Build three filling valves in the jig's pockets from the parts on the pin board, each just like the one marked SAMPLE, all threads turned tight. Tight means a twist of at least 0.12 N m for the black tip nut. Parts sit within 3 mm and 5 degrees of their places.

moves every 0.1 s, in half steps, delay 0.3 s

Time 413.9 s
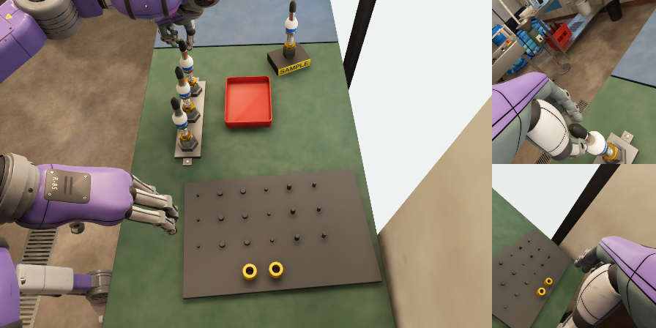C559 R456607294500600500598500518096t515488623i521606624m504606625r487607622e446585220 L454655432500600500589499454023t515472625i524434626m506434625r490460566e405602399

Lt500498499i500502499m500501499
Lt501494498i499503499m500502499
Lt501489496i499504498m500504498r500500497
Lt501488496i499505498m499505498
L500500500500504502500i499506498m499506498r500500497
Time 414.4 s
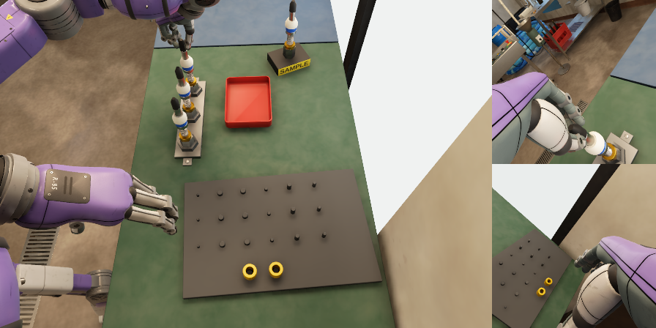C559 R456607294500600500598500518096t515488623i521606624m504606625r487607622e446585220 L454654432500600500589499454013t515467625i524441626m507439625r490460566e405602398

L500500500500510500500i499506498r500500497
L500500500500534500500
L498500498500568500500r500500497e437480537
L498500498500594500500
L498500498500604500500r500499497
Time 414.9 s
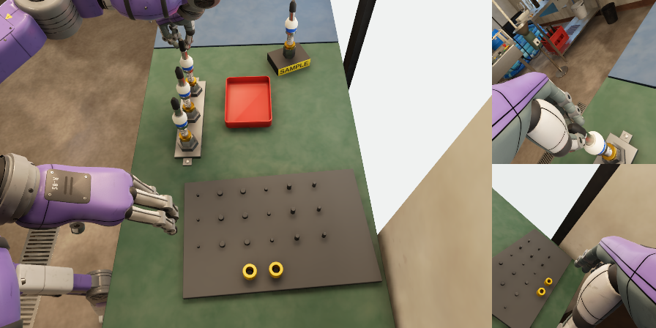C559 R456607294500600500598500518096t515488623i521606624m504606625r487607622e446585220 L454655432500600500586500449010t515465624i524441625m506439625r491460561e405602399

L500500500500602500500
L500500500500602498500e406508534
L498500498500602498500r499499499
L498500498500602500500
L498500500498602500500
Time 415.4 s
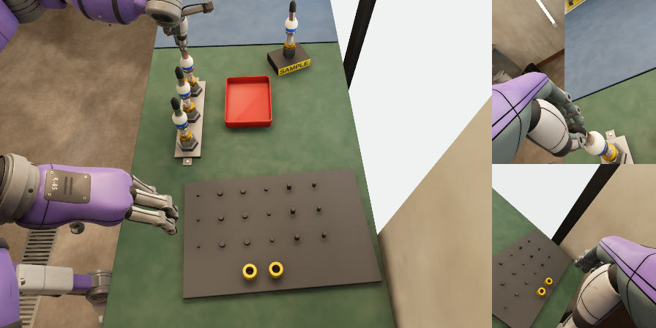C559 R456607294500600500598500518096t515488623i521606624m504606625r487607622e446585220 L454655432500600500518500402010t516465624i524441625m506440625r490459557e385600409

L500500500498602500500t499489497r500499499
L498500500500600500500
L498500502500598500500
L498500502498596498500
L500500502498596498500
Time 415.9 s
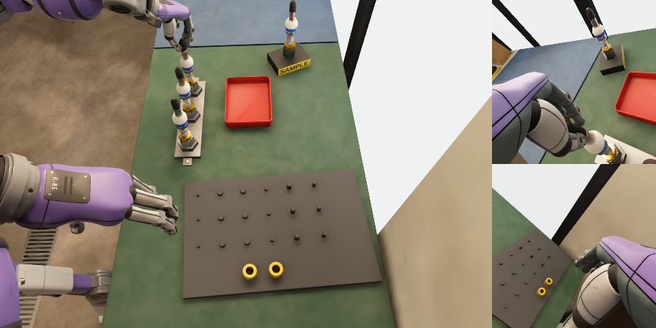C559 R456607295500600500598500518096t515488623i521606624m504606625r487607622e446585220 L453655432499600500432500427010t515465624i524441625m506440625r490458556e362607415

L500500502500594500500
L500500502500594500500e539486502
L500500502500588500500
L502500500500558498500
L502500498
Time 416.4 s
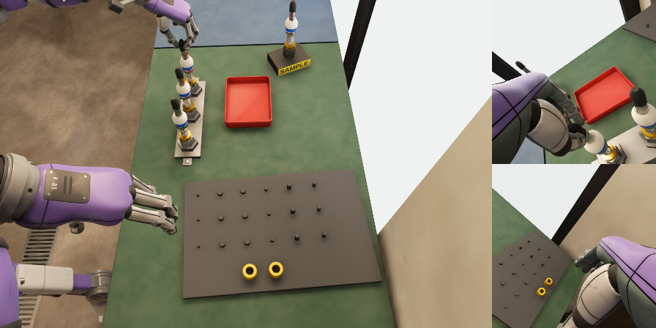C559 R456607294500600500598500518096t515488623i521606624m504606625r487607622e446585220 L453655432499600500400499504010t515465624i524441625m506440625r490457556e358609415

hold
hold
L500500500500494500500t499492498
L500500500500486500500t500497499i499502499m500502499
L500500500500466500500t500501500i500499500m500499500
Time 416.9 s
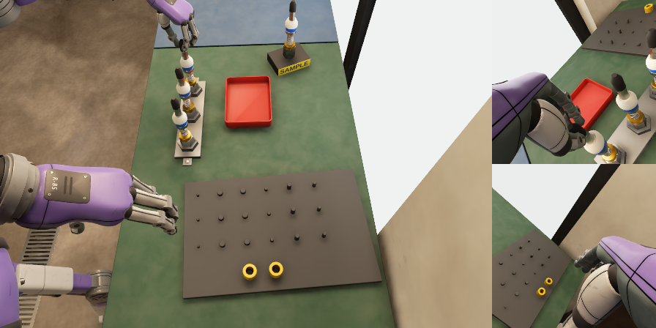C559 R456607294500600500598500518096t515488623i521606624m504606625r487607622e446585220 L453655432500600500407500537010t515465624i524441625m506440625r490457556e365607415

L500500500500444500500i500498500
L500500498500426500500t501501500i500497500m500498500
L500500498500416500500t501502500i500497500m500497500
L502500498500408500500t500505500i500495500m500495500r500500501
L502500500500402500500r500501505
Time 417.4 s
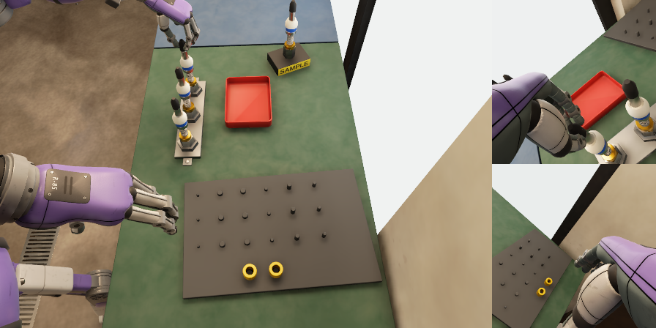C559 R456607294500600500598500518096t515488623i521606624m504606625r487607622e446585220 L453655432500600500400500507013t515467625i524440625m506439625r490457556e360608415

Re498500500 L502500500500400500500m500498500e528482499
Re503506504 L502500502500396500500m501500500r500501505
L502498502502390500500r500501505e571464490
L502502502500390502500r500501505
L502496502502388500500
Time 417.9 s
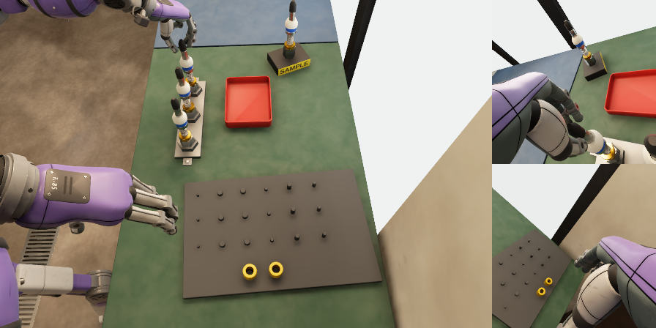C559 R456607294500600500598500518096t515488623i521606624m504606625r487607622e446585220 L453655432500600499429499430023t515472625i524434625m506434625r490458560e359608415

L500502500500390502500e599474471
L500500500500390502500
L502500502498392502500e600488457
L502500500500390500500
L500500500500390500500
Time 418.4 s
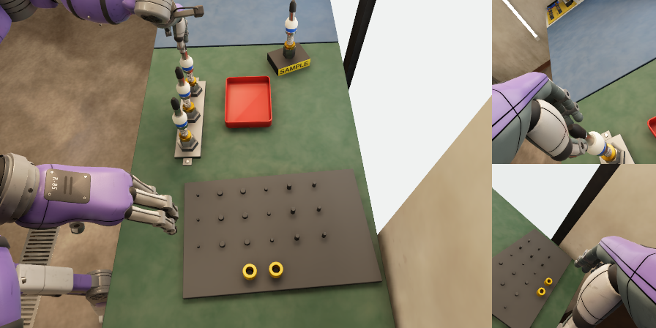C559 R456607294500600500598500518096t515488623i521606624m504606625r487607622e446586221 L454655432501600500519500402023t515472625i524434625m507434625r490460566e380600411

L500500500500410502500
L500502500500452502500
L500500500
hold
hold
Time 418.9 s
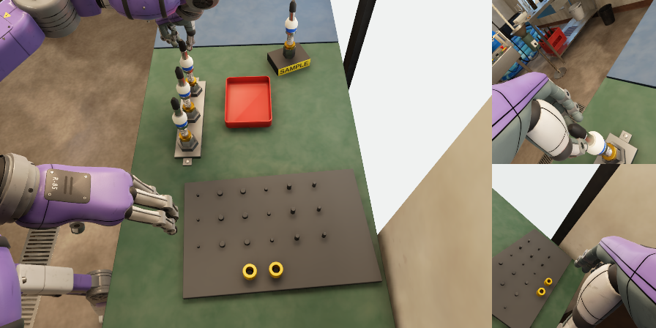C559 R457607294500600500598500518096t515488623i521606624m504606625r487607622e446586221 L454655432500600500589500454023t515472625i524434625m507434625r490460566e406602398

hold
hold
L500500502
hold
hold
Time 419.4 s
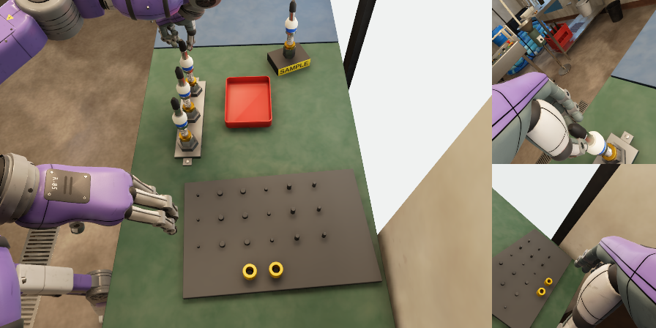C559 R456607294500600500598500518096t515488623i521606624m504606625r487607622e446586221 L454655432500600500589500454023t515472625i524434625m507434625r490460566e406602398

hold
Lt500494500i500505500m500505500
hold
L500500498t500494500i499505500m500505500
Lt500495500i499505500m500506500
L500500500t500500499i500505500m500501500
Lt500497499i500501500m500502499
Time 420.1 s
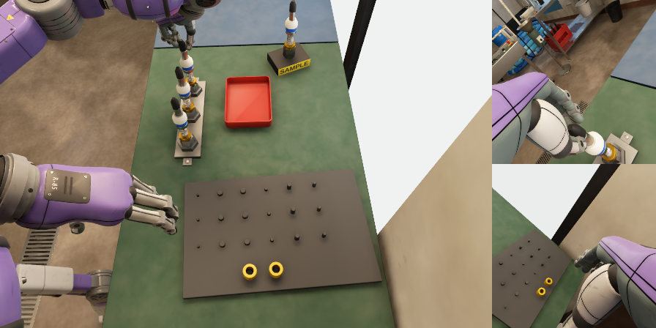C559 R456607294500600500598500518096t515488623i521606624m504606625r487607622e446586221 L454655433500600500589500454016t515468625i524438625m507438626r490460566e406602398

Lt501492498i500501499m499503498r500500499
Lt501487496i499502498m499505497r500500497
L500500500500504500500t501491497m500504498
L500500498500510500500i499504499m500505498r500500497
L498498500500532500500r500500497e468482518
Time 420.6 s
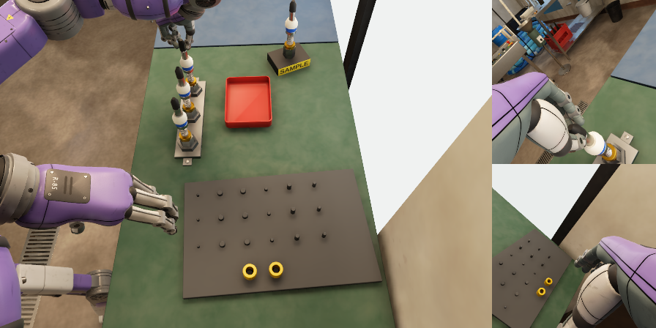C559 R456607294500600500598500518096t515488623i521606624m504606625r487607622e446586221 L454655432500600500589500454011t515466625i524440625m506439626r490460565e406602398

L500498500500566500500t500492498
L498500498500592500500r500500497
L498500498500602500500t499490497i499505498r500499497
L498500498498602500500t499489497m500505498
L500500498498602500500t499488496i499505498r500499498e408508534
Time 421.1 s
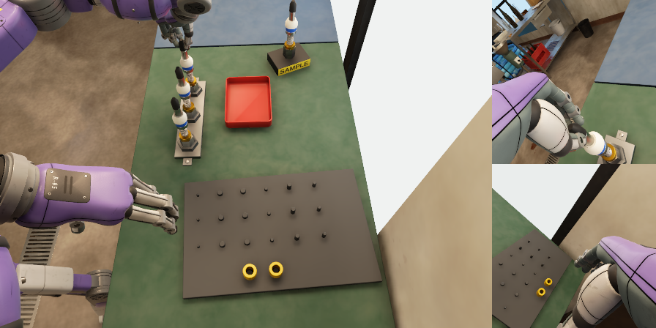C559 R456607294500600500598500518096t515488623i521606624m504606625r487607622e446585221 L454655432500600500568501427010t516465624i524440625m506440625r490459561e400599402

L500500498500602498500m500506498r500499498
L498500498500600498500
L498500500500602500500t499489497r500499499
L500500500500604500500
L500500500498602500500
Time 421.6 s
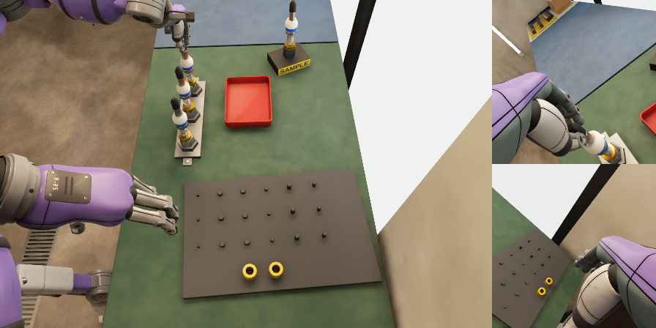C559 R456607294500600500598500518096t515488623i521606624m504606625r487607622e446586221 L454655432500600500483500401010t516465624i524440625m506440625r490458557e376601412

L498500502498600500500
L498500502500598500500
L498500502500596498500
L500500502500592498500
L500500502500594500500e535484500
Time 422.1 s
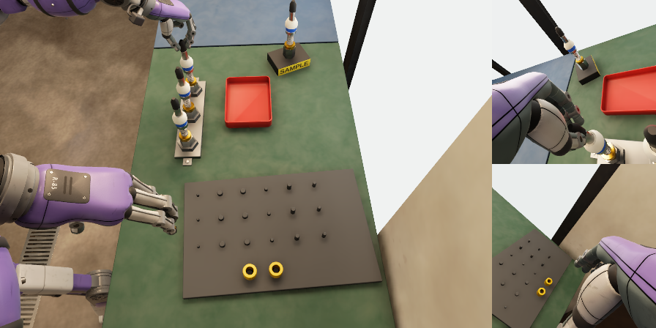C559 R456607294500600500598500518096t515488623i521606624m504606625r487607622e446586221 L453655432499600500411499454010t516465624i524440625m506440626r490457556e358609415

L500500500500592500500
L502500500500562498500
Lt498489496
hold
hold
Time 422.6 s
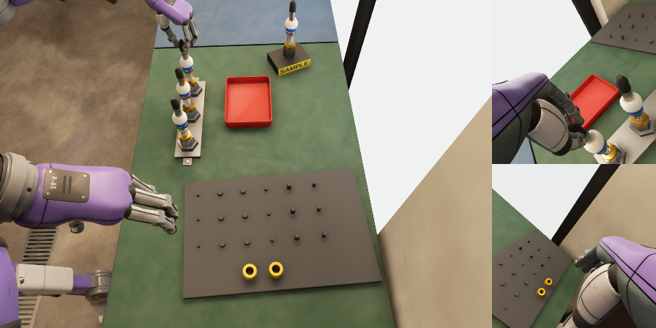C559 R456607295500600500598500518096t515488623i521606624m504606625r487607622e446585220 L453655432500600500406500535010t516465624i524440625m506440626r490457556e364607415

hold
hold
hold
L498500498
hold
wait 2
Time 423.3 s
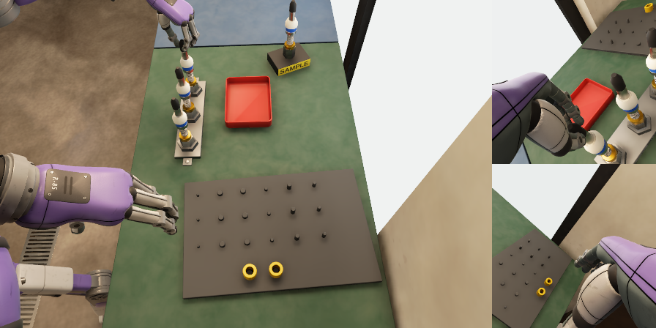C559 R456607294500600500598500518096t515488623i521606624m504606625r487607622e446585220 L453655432500600500407500537010t515465624i524441625m506440626r490457556e365607415

L500500500500494502500t499494498i500503499m500503498
L502500500500486500500t500499500i500501500m500501500
L500500500500466500500t500501500i500499500m500499500
L500500500500444500500t500501500i500498500m500498500
L500500498500426500500t500501500i500497500m500498500
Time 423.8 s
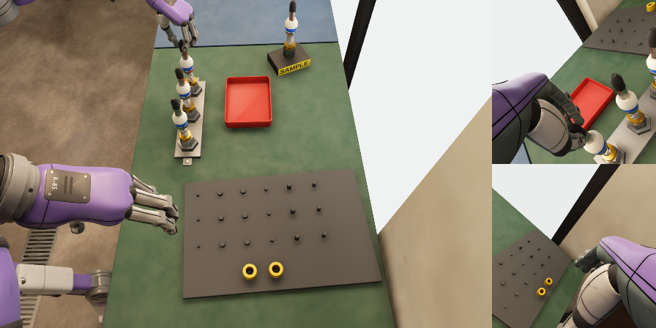C559 R456607294500600500598500518096t515488623i521606624m504606625r487607622e446585220 L453655432500600500406500534010t515466624i524441625m506440625r490457556e364607415

L500500498500416500500t501502500i500497500m500497500
L500500498500406500500t501505500i500495500m500496500r500501503
L502500500500402500500i500497501r500501505
Re498500500 L502500500500398498500t500503500r500501505e528484499
L502500500500396498500i500499500r500501505
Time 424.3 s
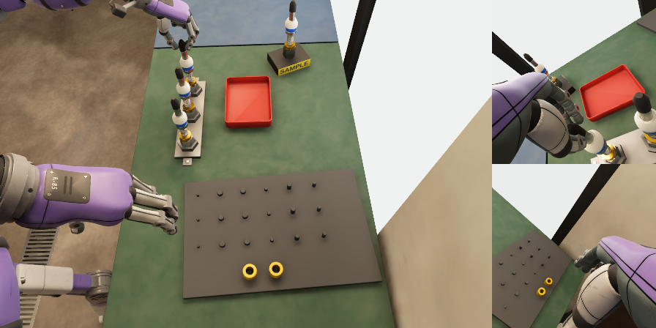C559 R456607294500600500598500518096t515488623i521606624m504606625r487607622e446585220 L453655432499600500403499477017t515468625i524437625m506436626r490457556e356609415

Re500502500 L502498502500392500500r500501505e572464492
L502500502500390502500r500501504
L502498502500388502500
L502500500500390502500e602466469
L502500502500392502500
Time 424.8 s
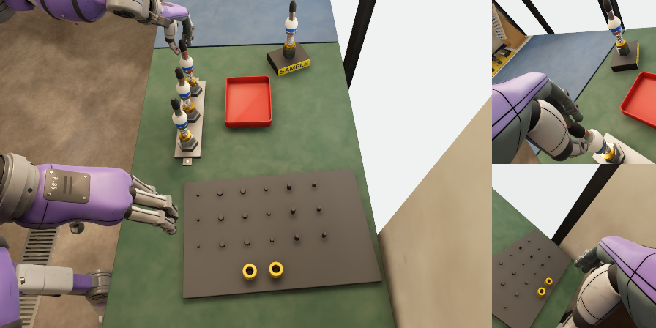C559 R456607294500600500598500518096t515488623i521606624m504606625r487607622e446585220 L453655432500600499461500408024t515472625i524434625m506433626r490459564e365605415

L500498502500390502500
L500500500500390500500
L500502500500390500500
L502502500500412502500e581514450
L502500498500452502500
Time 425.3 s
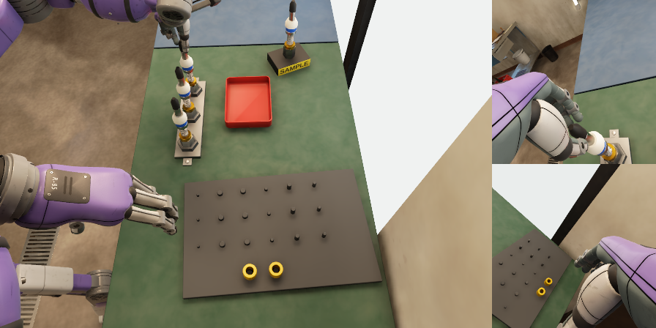C559 R456607294500600500598500518096t515488623i521606624m504606625r487607622e446586221 L454655432500600500555500417024t515472625i524434625m506433626r490460566e390598407

L500498500
hold
hold
hold
Lt500497500i500502500m500503500
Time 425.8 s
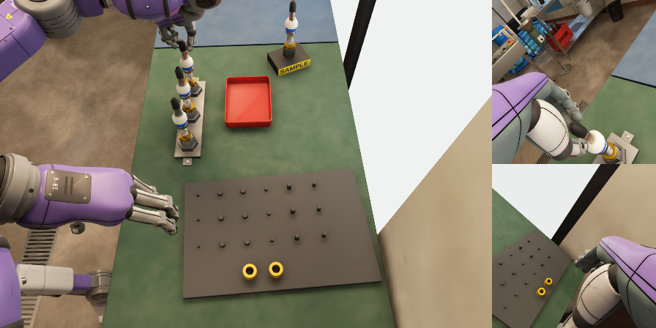C559 R456607294500600500598500518096t515488623i521606624m504606625r487607622e446586221 L454655432500600500589500454024t515472625i524434625m506433626r490460566e406601398

Lt500494500i500504500m500506500
Li500505500
L500500502t499495500i500505500m500506499
Lt499495500i500505500m500506500
Lt500500499i500505500m500501500
L500500500t500496499i499501500m500502499
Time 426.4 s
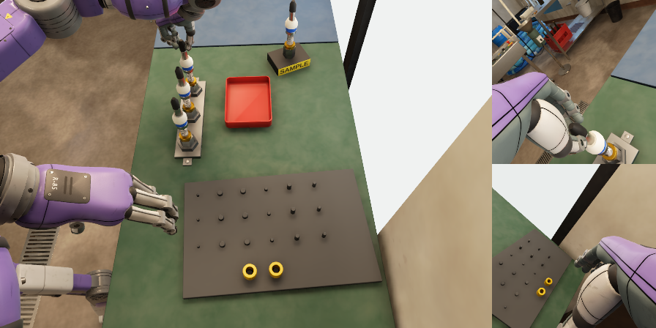C559 R456607294500600500598500518096t515488623i521606624m504606625r487607622e446586221 L454655432500600500589500454014t516467625i524438625m506439626r490460566e405601398

Lt501491497i499502499m500503498r500500499
Lt501487496i499503498m500505497r500500497
Lt501491498m500504498
Lt501492498r500500497
L500500500500506500500r500500497
L500500500500518500500
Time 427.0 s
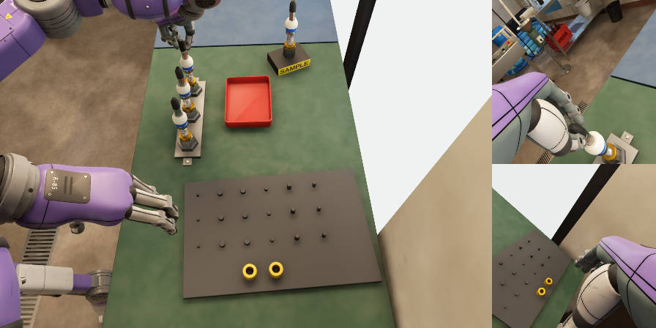C559 R456607294500600500598500518096t515488623i521606624m504606625r487607622e446586221 L454655432500600500589500454011t515466624i524440625m507440625r490460564e406601398

L500500500500548500500r500499497
L498500500500580500500
Re500500498 L498500500500598500500e415484547
L498500498500602500500t500490497m499505498r500499498
L500500498498604500500t500489497i499505499r500499498
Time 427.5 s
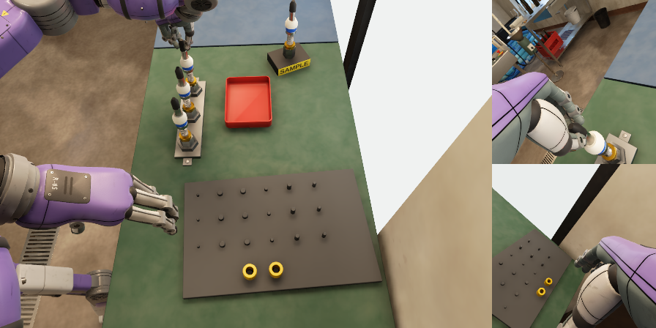C559 R456607294500600500598500518096t515488623i521606624m504606625r487607622e446586221 L454655432500600500580500440011t516466625i524440625m507440625r490459560e402600401

L500500498498604500500t499488496m500506497r500499498
L500500500500602500500r500499498
L498500500500602498500i499506498
L498500498500602498500t499489497m500506498
L498500500500602500500
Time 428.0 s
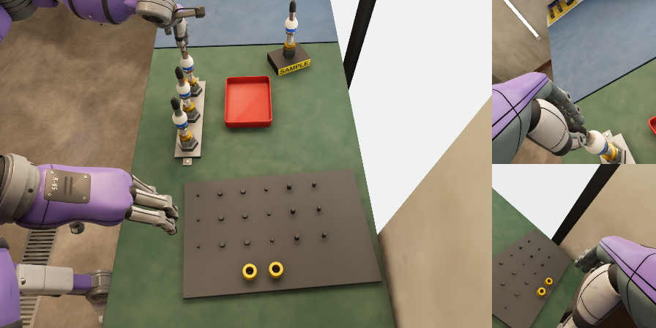C559 R456607294500600500598500518096t515488623i521606624m504606625r487607622e446586220 L454655432500600500501500400010t516465624i524440625m506441625r490458557e378600412

L498500500500602500500
L500500502498598500500
L500500502498594500500
L500500502500594500500
L498500502500592500500e522488500
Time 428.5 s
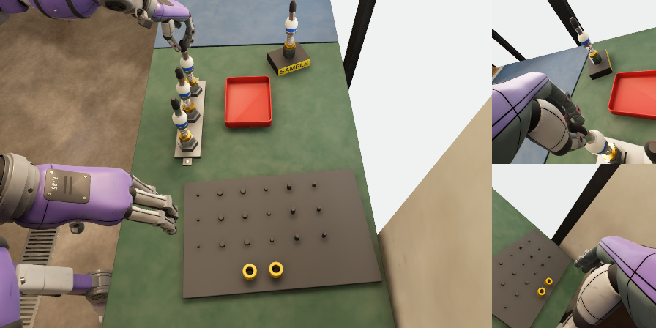C559 R456607294500600500598500518096t515488623i521606624m504606625r487607622e446586220 L453655432500600500420500439010t516465625i524440625m506441626r490457555e358608415

L500500502500594500500
L502500500500578498500
L502500498500542498500
hold
hold
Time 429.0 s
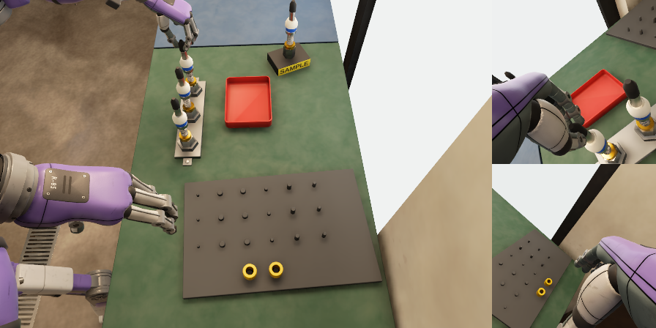C559 R456606295500600500598500518096t515488623i521606624m504606625r487607622e445585220 L453655433499600500402499520010t516465625i524440625m506441626r490457555e361607415

hold
L500500498500494500500t499494498i499503499m500503498
L500500498500486500500t500499500i500501500m500501500
L500500500500464500500t500501500i500499500m500499500
L500500500500444500500t500501500i500498500m500498500
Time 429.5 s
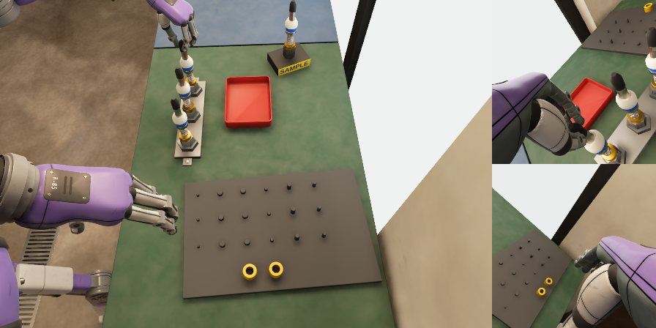C559 R456607294500600500598500518096t515488623i521606624m504606625r487607622e446585220 L453655432500600500407500537010t516465625i524440625m506441626r490457555e365607415

L500500498500426500500t501502500i500497500m500498500
L500500498500416500500t501502500i500497500m500497500
L502500498500408500500t500505500i500495500m500494500r500501503
L502500500500408500500i500497500m500495499r500503506
L502500500500402498500i499498500m500498499r500502508
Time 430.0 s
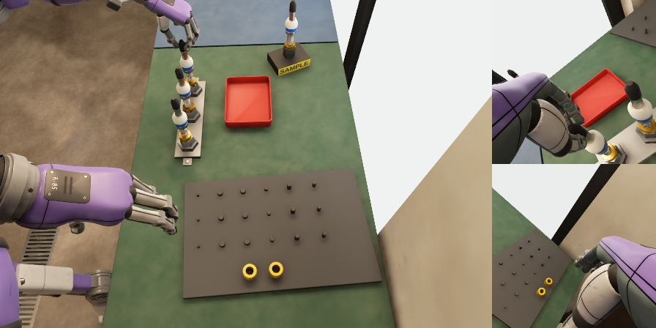C559 R456607294500600500598500518096t515488623i521606624m504606625r487607622e446585220 L453655432499600500400499500015t515468625i524438625m506438626r490457555e358608415

L502500502500396498500r500501506e547482500
L502498502500392500500m500501500r500500504
L502498502500390502500e587470489
L502502500500390502500r500500502
L502500502500390502500e601472475
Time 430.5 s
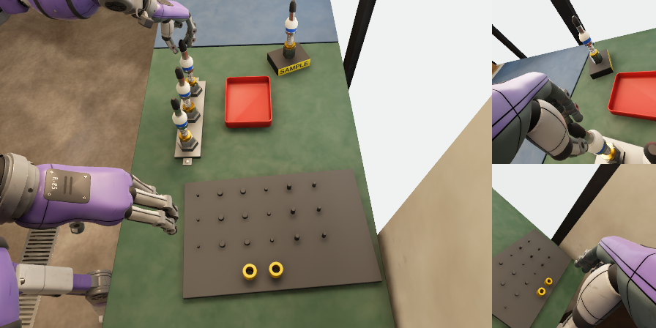C559 R456607294500600500598500518096t515488623i521606624m504606625r487607622e446585220 L453655432500600499434500425024t515472625i524434625m506433625r490459563e361607415

L500500500500390502500
L500498500500390502500
L502500500500390502500
L500502500500392502500e595508447
L500502498500406500500e582498448
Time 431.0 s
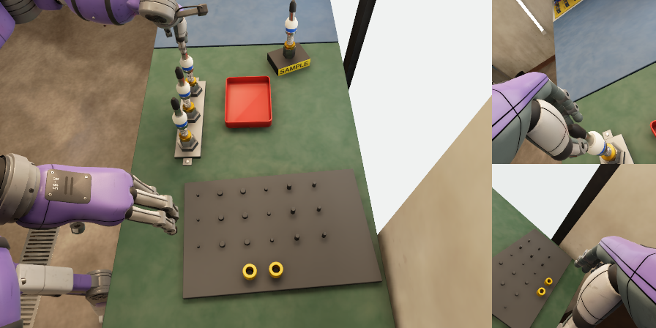C559 R456607294500600500598500518096t515488623i521606624m504606625r487607622e446585220 L454655432501600500526500404024t515473625i523434625m506434625r490459566e385601410

L500500498500448500500
L500498500500484500500
hold
hold
Lt500494499i500504500m500504500
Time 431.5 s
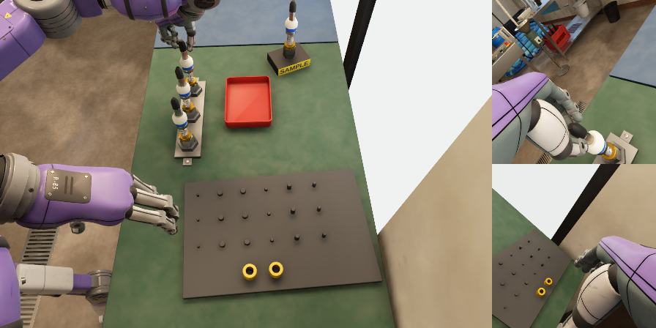C559 R457607294500600500598500518096t515488623i521606624m504606625r487607622e446585220 L454655432500600500589500454024t515473625i523434625m506434625r490459566e405602398

L500500502t500493499i500505500
Li500505500m500505500
Lt500496500i500505500m500505500
Lt500502500i500505500m500505500
Lt500501500i500502500m500501500
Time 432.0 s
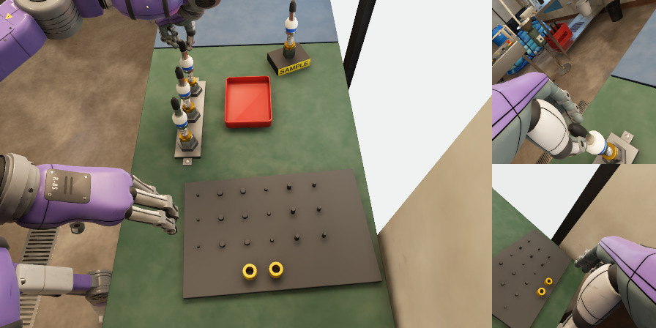C559 R456607294500600500598500518096t515488623i521606624m504606625r487607622e446585220 L454655432500600500589500454017t515468624i524437625m506437625r490459566e405602398

Lt500495498i500501499m500501499r500500499
Lt501488497i499502499m500502499r500500497
Lt501487496i499504498m499504498
Lt501489497i499505498m499505498r500500497
L500500500500502500500i499506498m500506497r500500497
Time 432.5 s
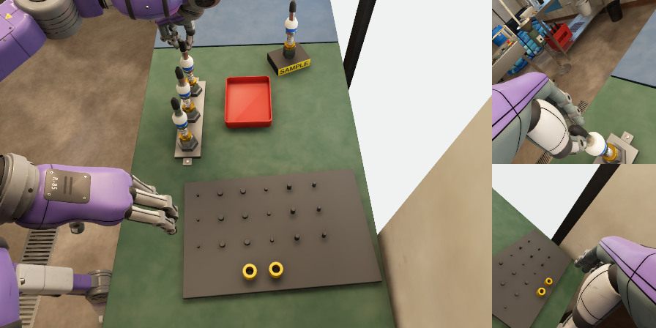C559 R456607294500600500598500518096t515488623i521606624m504606625r487607622e446585220 L454655432500600500589500454013t515468624i524441626m507440625r490459566e405602398

L500500500500510500500
L500500500500528500500m500505498r500500497
L500500500500562500500
L498500500500590500500r500499497
L498500500500602500500e411488548
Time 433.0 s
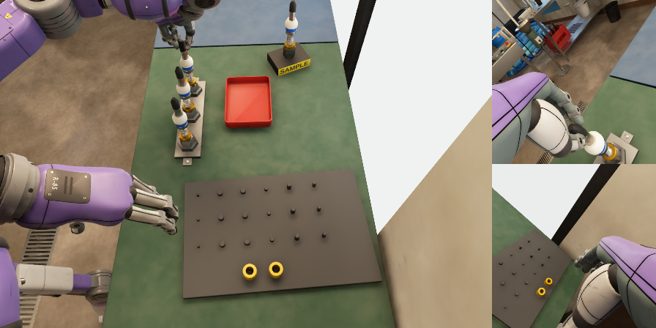C559 R456607294500600500598500518096t515488623i521606624m504606625r487607622e446585220 L454655432500600500587500451010t515466624i524441625m507440625r490459561e405601399

L498500500500604498500
L500500498500604500500r500499498
L500500498500602500500
L500500500500602500500
L498500500498602498500
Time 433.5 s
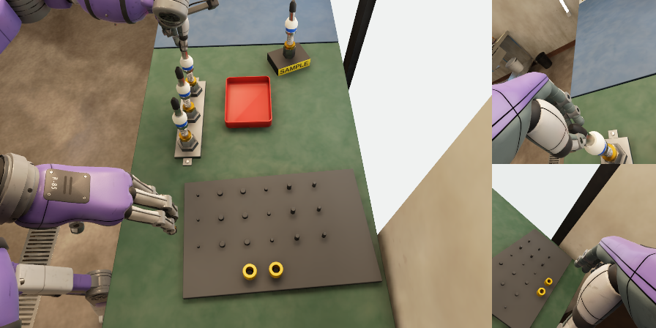C559 R456607294500600500598500518096t515488623i521606624m504606625r487607622e446585220 L454655432500600500530500405010t516466624i524441625m506441625r490458558e386599409

L498500500498602500500
L498500500500602500500
L498500500500598498500
L498500502498596498500
L500500502498594500500
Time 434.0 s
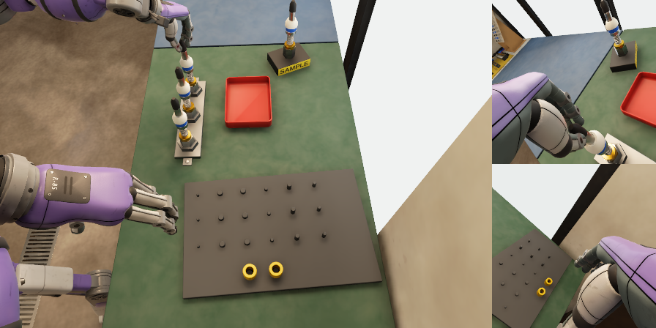C559 R456607295500600500598500518096t515488623i521606624m504606625r487607622e446585220 L453655432499600500442499419010t516466624i524441625m506441625r490458556e363606415

L500500502500590500500t499490497r500499500
L500500502500592498500e529486501
L500500502500590500500
L500500502500568498500
L502500498500532498500
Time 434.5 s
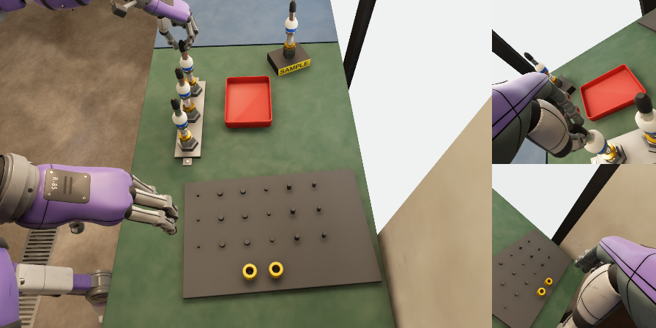C559 R456607294500600500598500518096t515488623i521606624m504606625r487607622e446585220 L453655432499600500400499492010t516466624i524440625m506441625r490457556e357609415

hold
hold
L500500500500494500500t498491497m500503498
L500500500500486500500t499496499i500503499m500501499
L498500498500466502500t500501500i500499500m500499500
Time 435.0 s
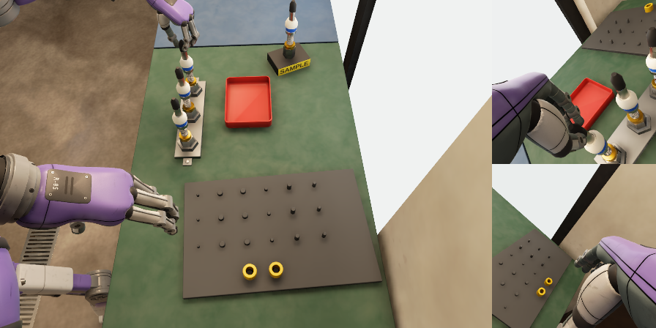C559 R456607294500600500598500518096t515488623i521606624m504606625r487607622e445585220 L453655432500600500407500537010t516466624i524440625m506441625r490457556e365607415

L500500498500444502500
L500500498500424500500t500502500i500498500m500499500
L500500500500420498500t501502500i500497500m500498500
L502498500500444498500t501504500i500496500m500497500
Lt500503500m500496500
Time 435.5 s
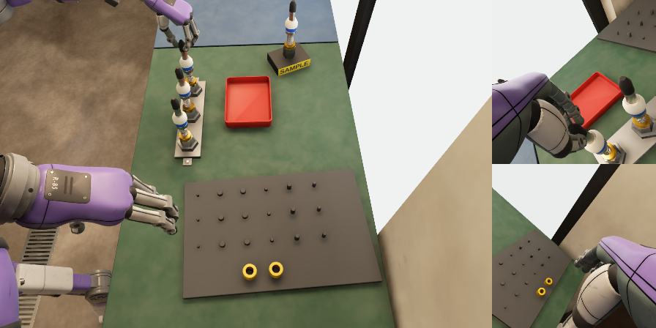C559 R456607294500600500598500518096t515488623i521606624m504606625r487607622e445585220 L453655432499600500401499514013t516467624i524439625m506439625r490457556e360607415

L500500500500496500500i500497500r500501501
Lt499501500r500501505
Lt499501500i500499500r500503507
Lt499498500i500503500m500502500r500502509
Lt499496500i500505500m500505500
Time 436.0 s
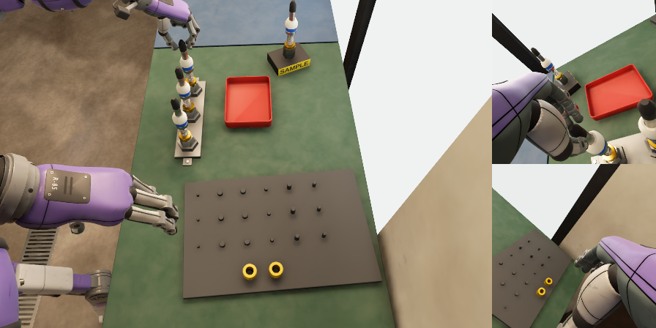C559 R456607294500600500598500518096t515488623i521606624m504606625r487607622e445585220 L453655432500600500403500476021t516471624i524435625m506435625r490457556e356608415

Li500505500r500500503
Lt500496500i500505500m500505500
L498500500t500497500i500505500m500505500
Lt500499500i500506500m501500500
Lt500495499i499503499m500502499
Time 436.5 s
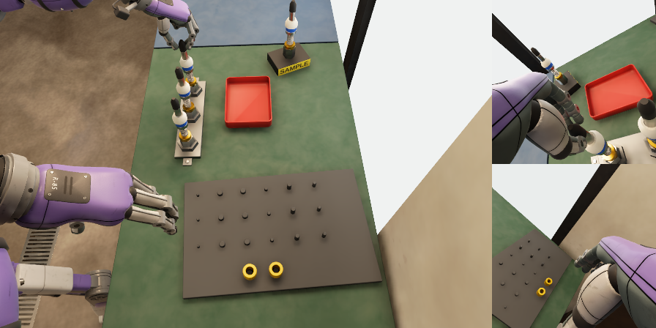C559 R456607294500600500598500518096t515488623i521606624m504606625r487607622e445585220 L453655432500600500403500476014t515468624i524439626m506438625r490460566e356608415

Lt502484494i498507497m499507496r500500497
Lt502479492i498509496m499510495
Lr500500497
Li498511496m500510496r500500497
L500500500500508500500
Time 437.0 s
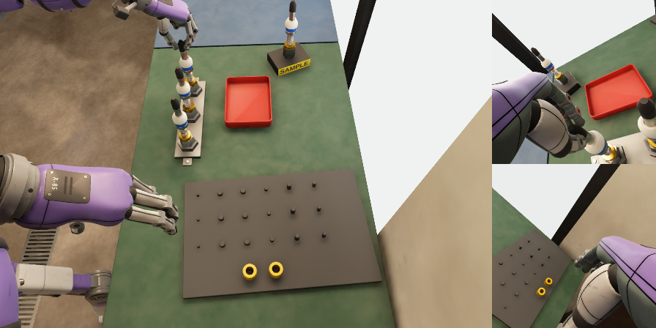C559 R456607294500600500598500518096t515488623i521606624m504606625r487607622e445585220 L453655432500600500403500476011t515466624i524442626m506440625r490460566e356609415

L500500502500516500500r500500497
L500500502500520500500
L500500500500522500500r500499497
L500500500500522500500
L500500500500520500500
